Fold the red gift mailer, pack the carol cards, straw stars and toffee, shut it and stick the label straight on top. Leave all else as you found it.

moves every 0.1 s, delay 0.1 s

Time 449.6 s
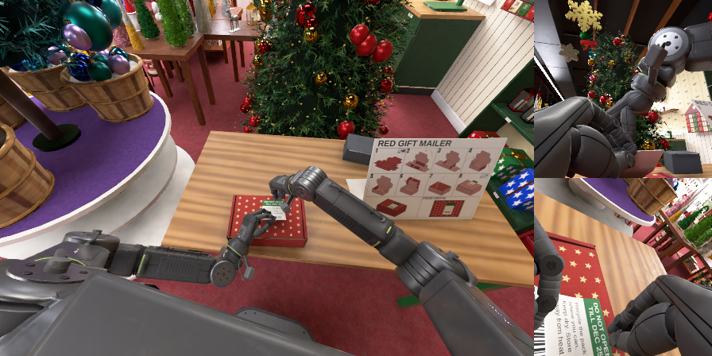C552 R507645341500600502433498574000t512534604i518541605m504541605r490542602l477544592e577602271 L503640319581533548509574433000t511465603i518458604m502457603r491463547l482465542e407606280 E515552

R498515497499497500500
R500510498
Rt501511496i499496498m500498499 Lt507473485i496516491m502512494
Rt504526486i498487493m500494496 Lt508469481i496518489m502513492
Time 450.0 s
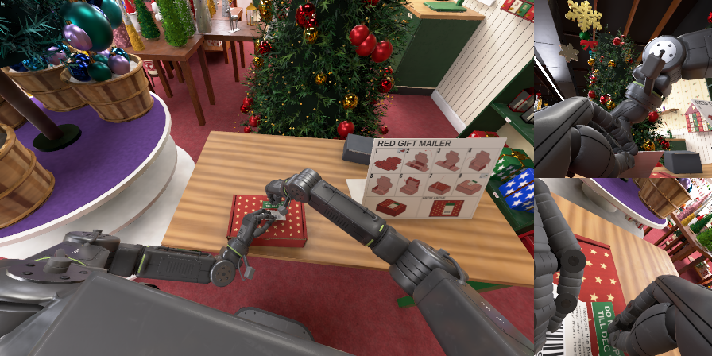C552 R505649340500600500429500570000t512534604i518541605m504541605r490542602l477544592e575603272 L503640319581533548509574433000t510465603i519459603m502457603r491463547l482465542e407606280 E515552

R501506500500500500500t507539473i497478487m501490493 L500499499500501500500t509466477i495519487m501515490
R501506500t508539472i497478486m501490494 Lt509465475i496520486
Rt509534475i498480487 Lt509465476m499514491
Ri498481488 Lt506472484i497516491m499511494
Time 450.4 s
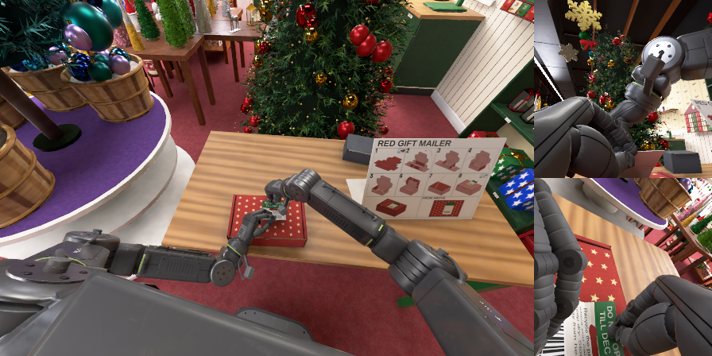C552 R505649340500600500429500570000t511541601i518537604m504540603r490542602l477544592e575603272 L504640319581533548509574433000t511465603i519459603m505457603r491463547l482465542e407605280 E515552

Lt502490496i499506497m499504498
Lt500501500i500499500m499500500
Lt500501500m499499500
Lt500501500i500498500m500498500
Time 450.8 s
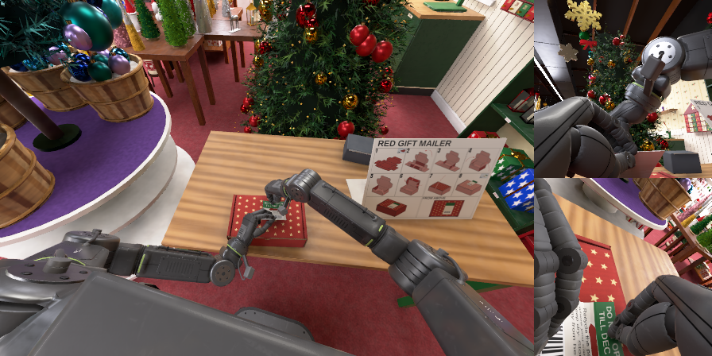C552 R505649340500600500429500570000t511541602i517538604m504540604r490542602l477544592e575603272 L503640319581533548509574433000t510467603i519458604m505456604r491463547l482465542e407605280 E515552

Rt507530478i498483490m500491495 L501499499t500502500i500498500m500497500
Rt505523484i499487493m500493497 Lt501506500i501494500m500494500r500501501l500501501
Rt503516490i500491496m499496499 Lt502511500i501490501m500490501l501502502
Rt501508495i501496499m499498500 Lt504511500i501490501r500501504l500501503
